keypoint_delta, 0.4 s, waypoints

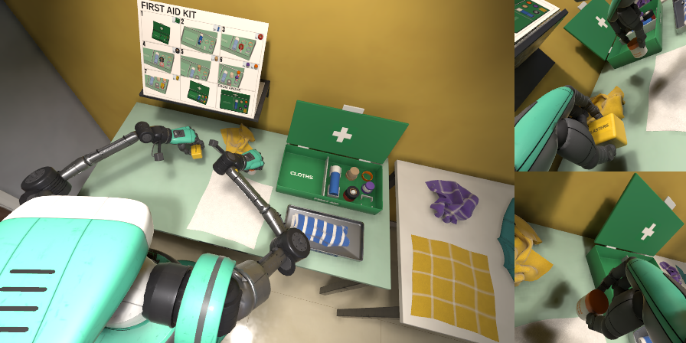R 25 885 514, 11 99 9, 77 -14 62, 20, tips 15 22 124, 15 69 125, 6 45 62, -10 43 56, -22 42 51. L -202 883 584, 25 96 10, -91 27 -33, 24, tips 15 -18 125, 15 -70 125, 6 -45 62, -10 -43 56, -22 -42 51. Base. Camera 1019, 5 87 48, 100 -5 0

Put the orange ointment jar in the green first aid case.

R500500500512498510489502491t501516497i502484496m500500500r500500500l501499501 L500500500514496505487504495t501484497i502516496m500501501r500500500l500500500 B498400501
